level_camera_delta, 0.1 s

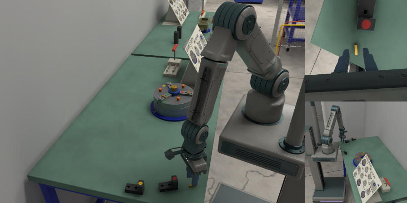R 114 794 690, 0 100 0, -33 0 94, 30. Base. Camera 1679, -2 55 84, 100 4 0

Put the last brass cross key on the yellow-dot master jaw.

R501505500500500500500
